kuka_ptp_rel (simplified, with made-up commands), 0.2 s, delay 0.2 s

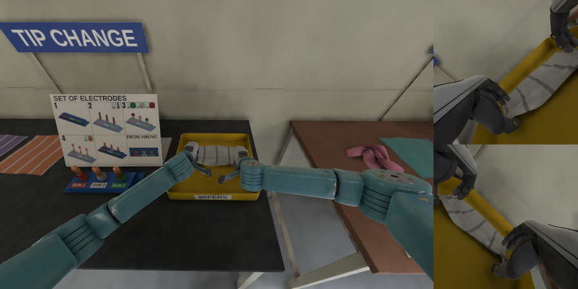R joints 70 27 -92 99 3 -72 91, 580 -85 36, 36 0 -93, 93 -1 36, 42, tips 15 18 124, 21 75 125, 4 76 125. L joints 44 19 -53 93 -7 -65 58, 610 92 34, 36 0 -93, -93 1 -36, 42, tips 15 -18 124, 21 -75 126, 4 -75 125. Torso joints 296. Base. Head 0 43. Camera 155 0 537, 73 0 -68, 0 -100 0

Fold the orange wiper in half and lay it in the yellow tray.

R: PTP_REL {A1 0.62, A2 1.22, A3 -0.15, A4 4.34, A5 1.43, A6 -3.05, A7 0.02}
L: PTP_REL {A1 -1.18, A2 1.24, A3 0.24, A4 4.51, A5 0.51, A6 -3.11, A7 -0.40}
L: GRIP(41.7)
